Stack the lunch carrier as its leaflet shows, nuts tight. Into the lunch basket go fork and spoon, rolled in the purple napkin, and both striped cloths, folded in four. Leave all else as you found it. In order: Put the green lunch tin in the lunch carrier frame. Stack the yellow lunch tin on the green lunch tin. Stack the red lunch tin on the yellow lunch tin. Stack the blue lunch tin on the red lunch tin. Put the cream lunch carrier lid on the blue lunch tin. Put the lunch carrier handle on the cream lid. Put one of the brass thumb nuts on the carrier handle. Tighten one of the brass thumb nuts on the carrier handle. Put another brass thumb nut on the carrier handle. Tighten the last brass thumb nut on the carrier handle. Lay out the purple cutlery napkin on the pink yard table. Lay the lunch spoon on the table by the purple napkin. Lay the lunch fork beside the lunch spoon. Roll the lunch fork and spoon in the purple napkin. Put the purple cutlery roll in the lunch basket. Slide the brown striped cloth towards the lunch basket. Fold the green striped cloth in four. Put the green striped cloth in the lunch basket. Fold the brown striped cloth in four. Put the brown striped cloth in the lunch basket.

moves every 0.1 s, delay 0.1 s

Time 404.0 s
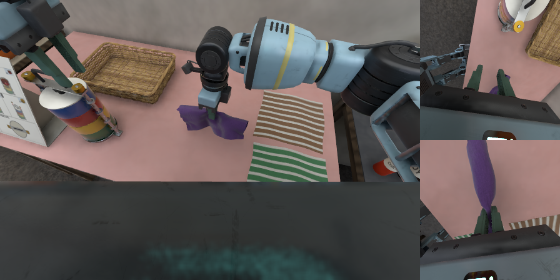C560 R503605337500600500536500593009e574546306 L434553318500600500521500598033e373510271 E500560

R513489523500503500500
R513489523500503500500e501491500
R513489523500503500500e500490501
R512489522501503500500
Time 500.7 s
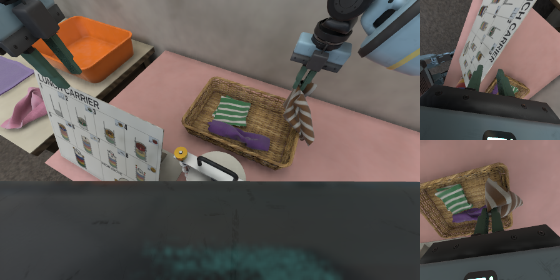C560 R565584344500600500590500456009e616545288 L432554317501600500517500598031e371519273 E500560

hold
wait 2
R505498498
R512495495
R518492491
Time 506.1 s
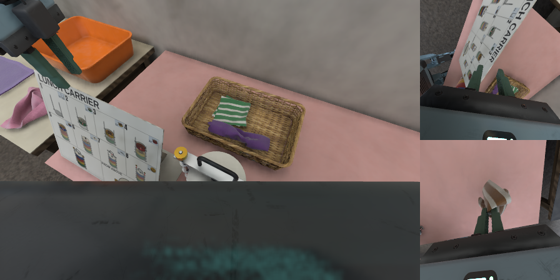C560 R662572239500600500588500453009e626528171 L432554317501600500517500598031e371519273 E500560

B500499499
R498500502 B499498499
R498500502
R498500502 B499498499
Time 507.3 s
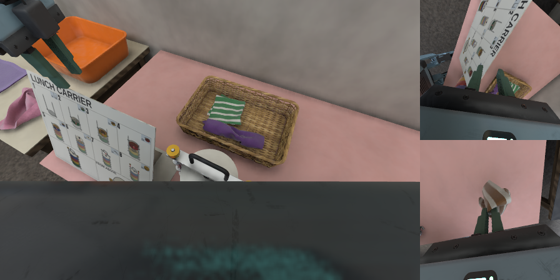C560 R658572243500600500589500453009e627528172 L432554317501600500517500598031e371519273 E500560

R493500507 B497494496
R492500507 B497493496
R492500508500499500500 B497493496
R492500508 B497493496
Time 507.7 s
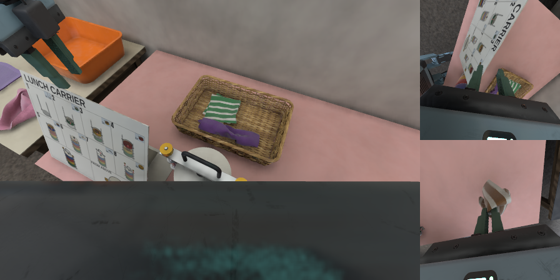C560 R655572246500600500589500454009e628528174 L432554317501600500517500598031e371519273 E500560

R491500508 B496492496
R490500509500499500500 B496491495
R490500509 B496491495
R491500509500499501500 B496491495
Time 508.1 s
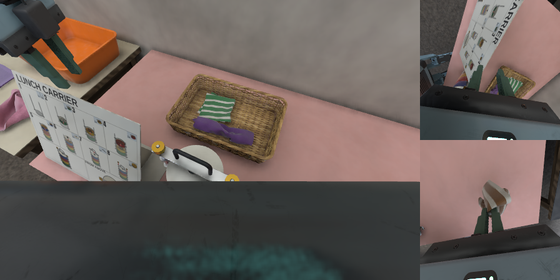C560 R650573250500600500590499456009e630528176 L432554318501600500517500598031e371519273 E500560

R489500510500499500500 B496491495
R488500510500498500500 B496490494
R488500510 B495490494
R489500511500499500500 B495490494
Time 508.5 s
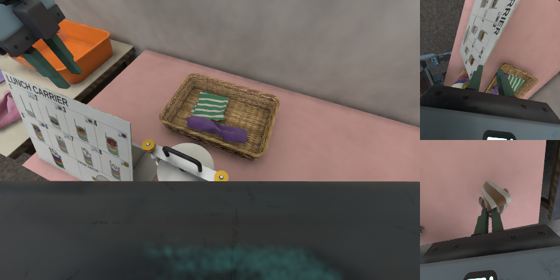C560 R646572254500600500591500458009e631528179 L432554317501600500517500598031e371519273 E500560

R488500511500499500500e506503509 B495489494
R486500511500499500500e506504509 B495488494
R486500511500498500500 B495488494
R487500512 B495488493
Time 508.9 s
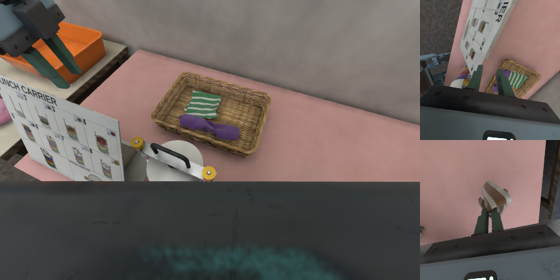C560 R640572259500600500591500459009e634528183 L432554317500600500517500598031e371519273 E500560

R486500512500499500500 B494488493
R485500512501499500500 B494488493
R485500512501498501500 B494488493
R484500513500498501500 B494487492
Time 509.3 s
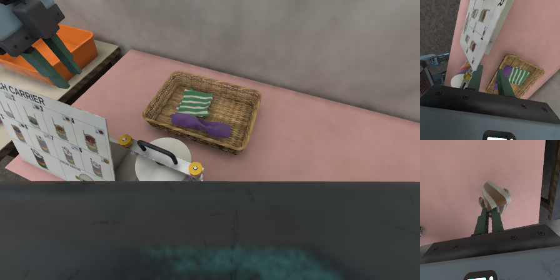C560 R634572265500600500592500461009e636528188 L432554317500600500517500598031e371519273 E500560

R484501513 B494486492
R484501513500499500500 B494486492
R484500513500498500500 B494486493
R483499513500498500500 B494486493
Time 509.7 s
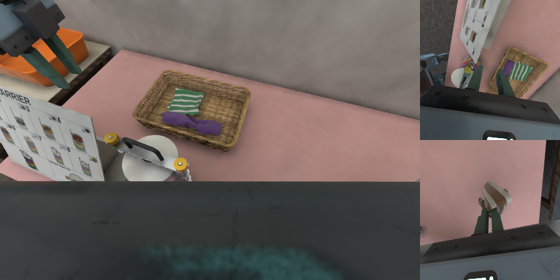C560 R626573271500600500593500463009e639528195 L432554317500600500517500598031e370519273 E500560

R482500513500498500500 B494486492
R482501513500498500500 B493486491
R482500514500498500500 B493485491
R482499513 B493485492
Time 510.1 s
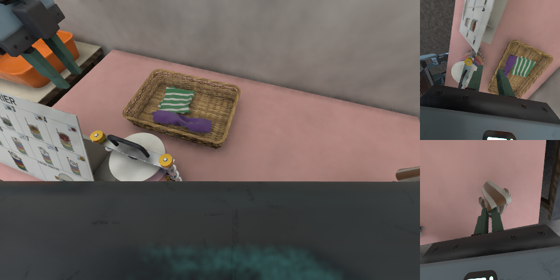C560 R618572276500600500594500466009e642529204 L432554317500600500517500598031e370519273 E500560

R482500513500498500500 B493485492
R481500514 B493485492
R481500514500498500500 B493485491
R481500513 B493485491
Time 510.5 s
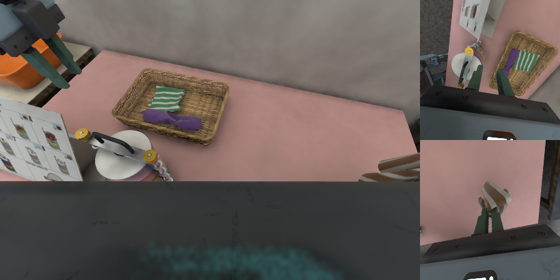C560 R610572283500600500595500468009e644531215 L432554317500600500517500598031e370519273 E500560

R481500513500498500500 B493484491
R480500513 B493484491
R480501513500498500500 B493484491
R479500513500498500500 B493484491
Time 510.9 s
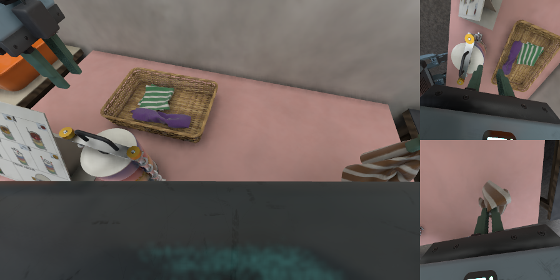C560 R601572289500600500596500471009e645535227 L432554317500600500517500598031e370519273 E500560

R479500513500498501500 B493484491
R480500513500498501500 B493485491
R480500513501498500500 B493485491
R479499513e493503528 B493484491
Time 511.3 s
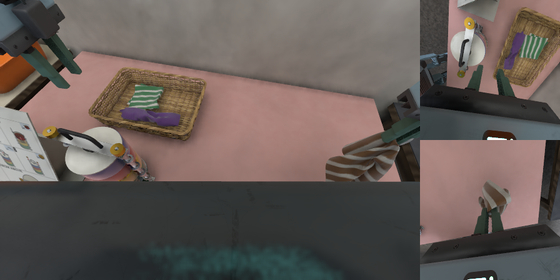C560 R592573294500600500597500474009e644538241 L432554317500600500517500598031e370519273 E500560

R479500513500498500500 B493484491
R480500513 B493484491
R479501512500498500500 B493484491
R479500512500498500500 B493484491
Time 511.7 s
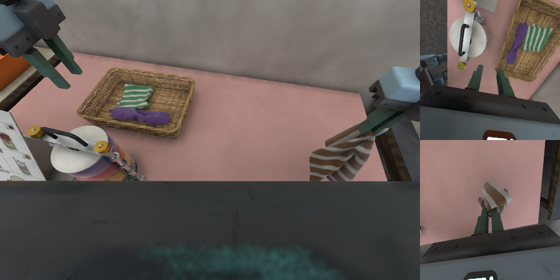C560 R583573300500600500597500476009e640541253 L432554318500600500517500598031e370519273 E500560

R479500512500498500500 B492484491
R478499512500498500500 B492484492
R478499512 B493484492
R479500512500498500500 B493484491
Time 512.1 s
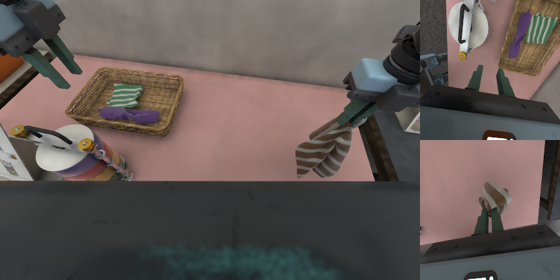C560 R573572306500600500598500479009e634543266 L432554318500600500517500598031e370519273 E500560

R479501512 B493485491
R479500510501498501500 B493485491
R479499510501498501500 B493485491
R480500511500498500500 B493485491
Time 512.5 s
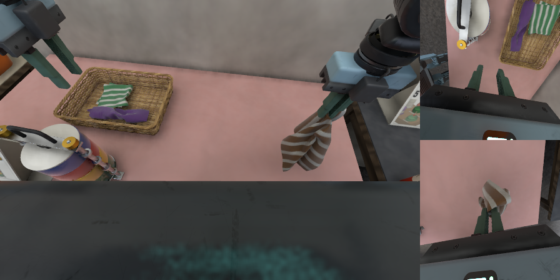C560 R564573311500600500598500482009e628544276 L432554318500600500517500598031e370519273 E500560

R480500511 B493485492
R479500510500498500500 B494485492
R479500509 B494485492
R480500509500498500500 B493485492
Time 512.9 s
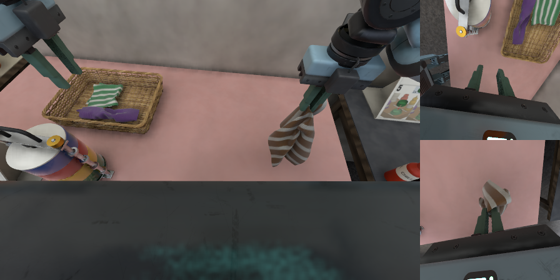C560 R555573315500600500599500485009e620545284 L432554318500600500517500598031e370519273 E500560

R480500509 B493486492
R480500509501499500500 B494486492
R480500509501498500500 B494486492
R481500509 B494486492
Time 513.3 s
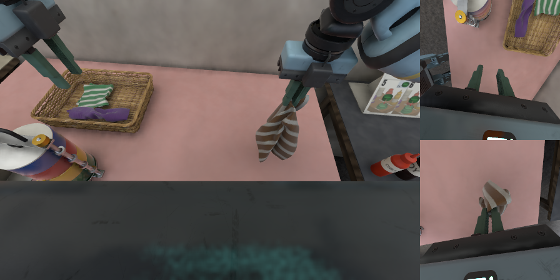C560 R546573319500600500599500487009e612545291 L432554318500600500517500598031e370519273 E500560

R482500508500498501500 B494487492
R482499508 B494487493
R482500507500499500500 B494487493
R482500507500499500500 B494488493
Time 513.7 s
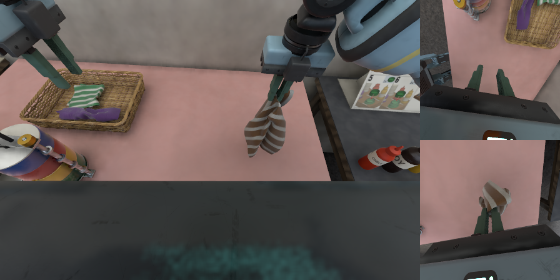C560 R538573323500600500599500489009e605545296 L432554318500600500517500598031e370519273 E500560

R483500507500498500500e484495509 B495488493
R483500507 B495488494
R483500507500499500500 B495488494
R484500506500499500500 B495489493
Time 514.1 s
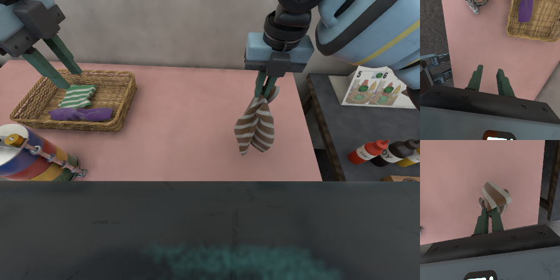C560 R530573326500600500600500491009e598543299 L432554317500600500517500598031e371519273 E500560

R484499506 B495489493
R484500506500498500500 B495489494
R485500506 B495490495
R486500505 B496491495
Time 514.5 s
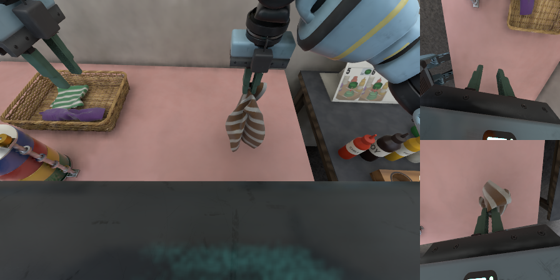C560 R523573329500600500600500493009e591543303 L432554318500600500517500598031e371519273 E500560

R486500505500499500500 B496491495
R487500505 B496491495
R488500504500499500500 B496491495
R488499504 B496491495
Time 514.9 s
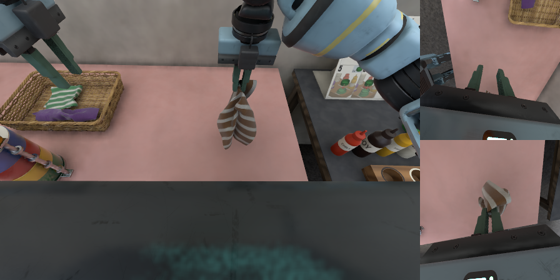C560 R517573331500600500600500494009e586542304 L432554317500600500517500598031e371519273 E500560

R488500504501499500500 B496492495
R489500504 B497493496
R489500504500499500500 B497493496
R490500503 B497493496
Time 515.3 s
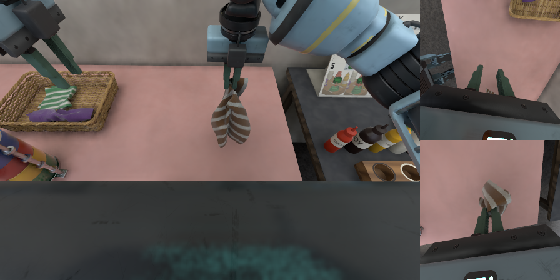C560 R512572333500600501600500496009e581542306 L432554318500600500517500598031e371519273 E500560

R492500503500499501500 B497494496
R492500502 B497494497
R491500502 B498494497
R492500502 B498495497
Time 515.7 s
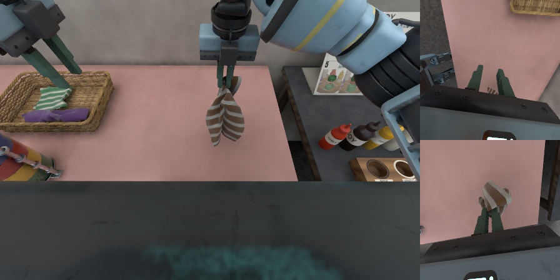C560 R508573334500600500600500497009e577541306 L432554318500600500517500598031e371519273 E500560

R494500503500499500500 B498496498
R494500503 B498496498
R494500502 B498496498
R496500501 B499497498
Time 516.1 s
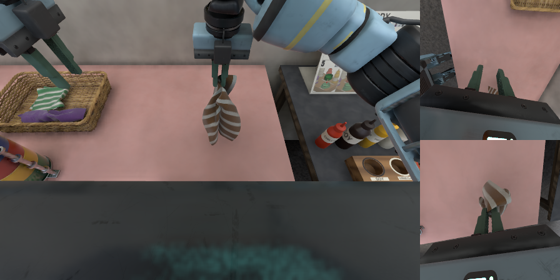C560 R506573335500600500600500498009e574541307 L432554318501600500517500598031e371519273 E500560

R497500501 B499498498
R496500502 B499498499
hold
R499499500 B499499499
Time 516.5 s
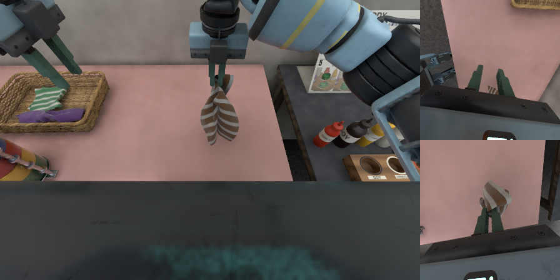C560 R504573335500600500600500498009e572541307 L432554317501600500517500598031e371519273 E500560

R499500500500499500500
hold
hold
hold
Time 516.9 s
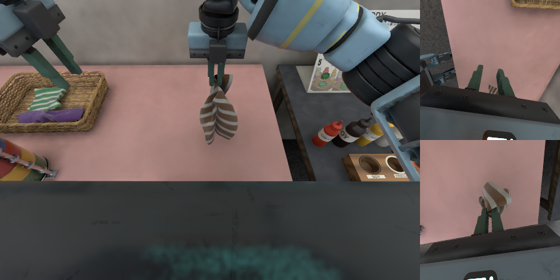C560 R504573335500600500600500499009e572541307 L432554318500600500517500598031e371519273 E500560

hold
hold
hold
hold
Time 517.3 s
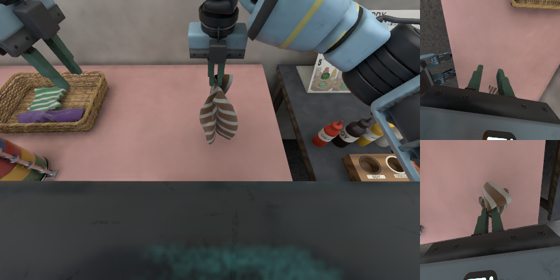C560 R504573335500600500600500499009e572541307 L432554317501600500517500598031e371519273 E500560

hold
hold
hold
hold
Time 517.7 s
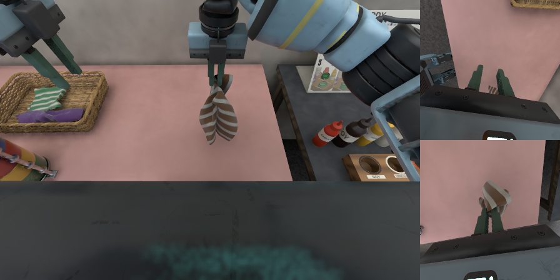C560 R504573335500600500600500499009e572541307 L432554317501600500517500598031e371519273 E500560

hold
hold
hold
R500501495
R499504489e506497499
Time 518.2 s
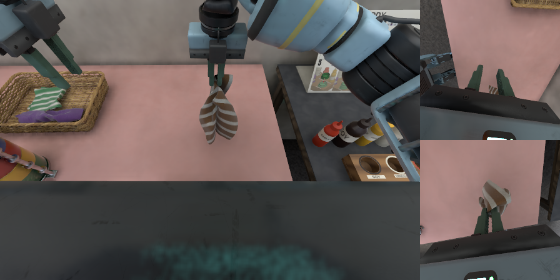C560 R504573335500600500600500499009e572541307 L432554317501600500517500598031e371519273 E500560

R499506484e508493499
R498507480500499500500e508491499
R498509476e508492499
R498509475499499500500e507491499
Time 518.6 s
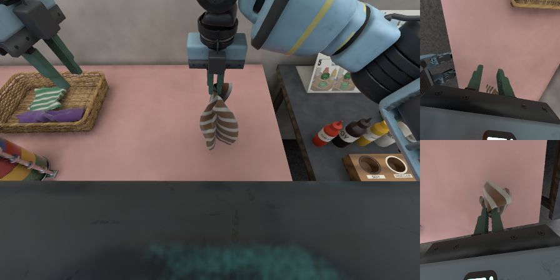C560 R503575329500600501600500499009e575539307 L432554318501600500517500598031e371519273 E500560

R498511477e506492499
R498514480e504498499
R499518486
R500522495
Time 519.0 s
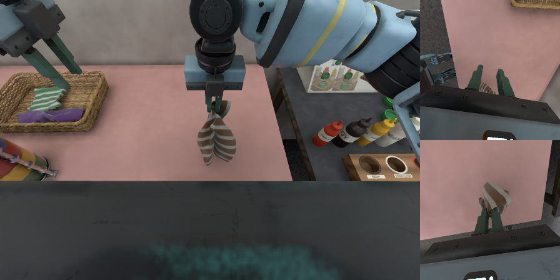C560 R502580319500600500600500500009e578536306 L432554318501600500517500598031e371519273 E500560

R500522506
R500519515
R499518519
R499518520
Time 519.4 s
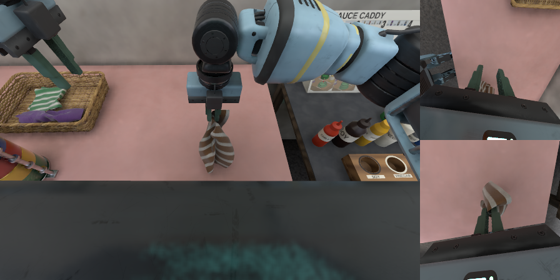C560 R502589321500600500600500500009e578541306 L432554318501600500517500598031e371519273 E500560

R500518520
R500518521
R499519520
R499519520
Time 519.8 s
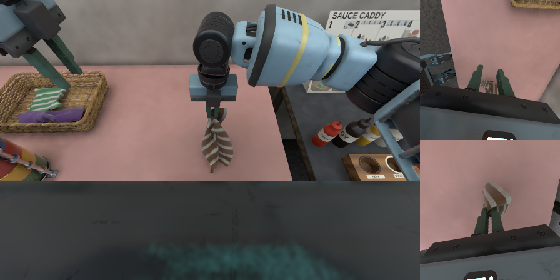C560 R502598330500600500600500500009e576545306 L432554318500600500517500598031e371519273 E500560

R500519519
R500518519
R499519519
R500519520
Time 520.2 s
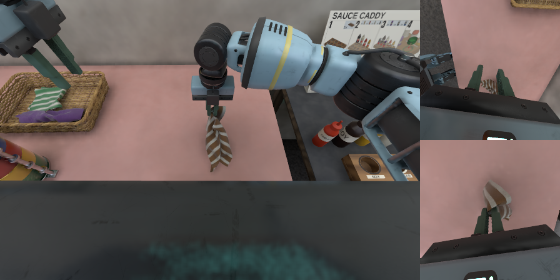C560 R502606338500600500600500500009e572549306 L432554318500600500517500598031e371519273 E500560

R500519520
R500519519
R500519519
R499519520
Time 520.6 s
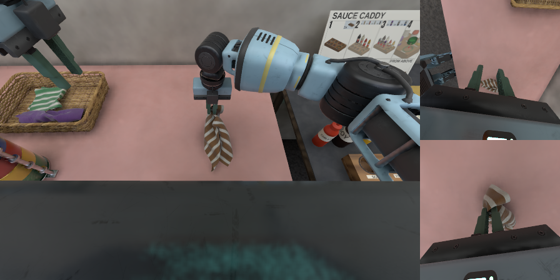C560 R502615347500600500600500500009e567553306 L432554318500600500517500598031e371519273 E500560

R499520519
R500519520
R500518520
R499519519
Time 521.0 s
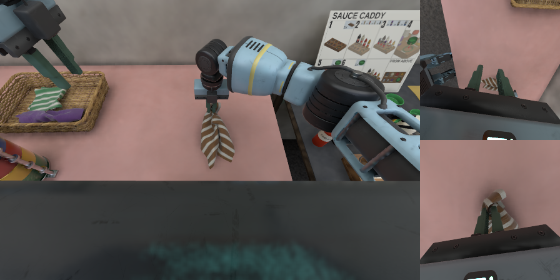C560 R502623355500600500600500501009e560557305 L432554318500600500517500598031e371519273 E500560

R499517517
R499513515
R500509512
R500507509
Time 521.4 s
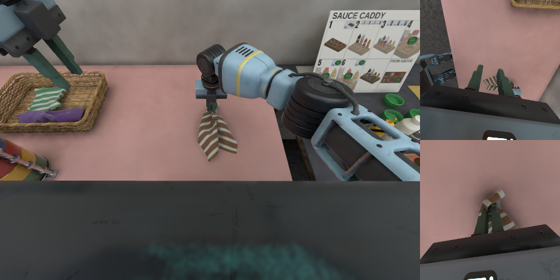C560 R502630363500600500600500501009e549560304 L432554318500600500517500598031e371519273 E500560

hold
hold
hold
hold
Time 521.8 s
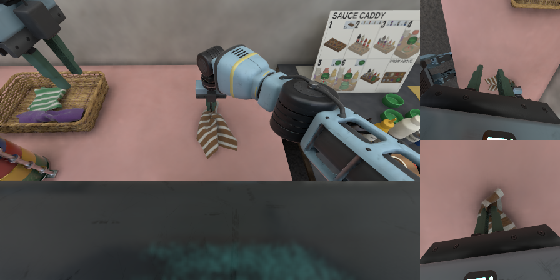C560 R502632365500600500600500501009e544560302 L432554318501600500517500598031e371519273 E500560

hold
R500500500500500500513
hold
hold
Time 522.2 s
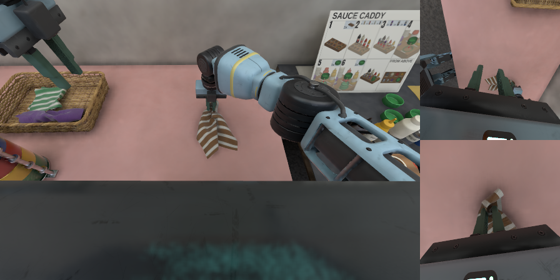C560 R502632365500600500600500501018e544560303 L432554318501600500517500598031e371519273 E500560

hold
R500499500500500500511
R500498500
R500497500
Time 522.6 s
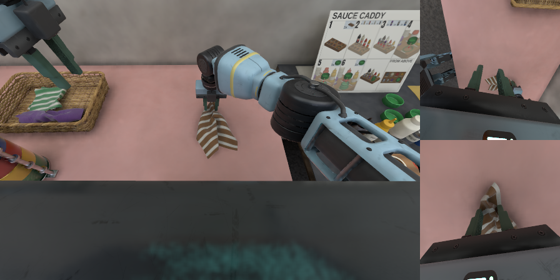C560 R502632365500600500600500501033e544560303 L432554318501600500517500598031e371519273 E500560

hold
hold
hold
R500493499
R500486498
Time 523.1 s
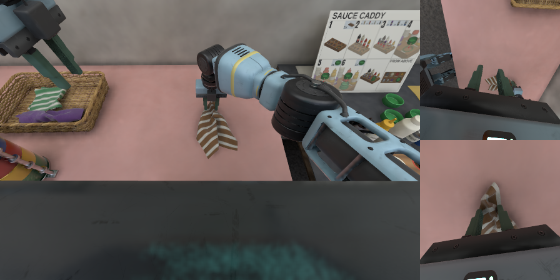C560 R502631365500600500600500501033e545560303 L432554318501600500517500598031e371519273 E500560

R501479497
R502478495499499500500
R504483492500494500500
R506491488500489500500e524495504
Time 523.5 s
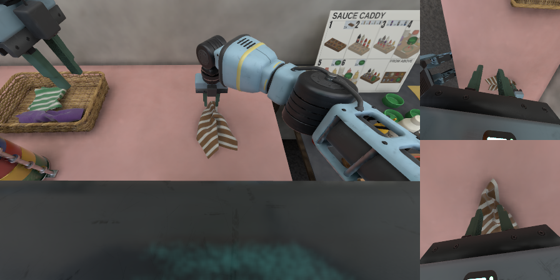C560 R502623364500600500600500501033e551557305 L432554318501600500517500598031e371519273 E500560

R508497486500486500500e524497504
R508498486499485500500
R508500486499485500500
R507499486500485500500
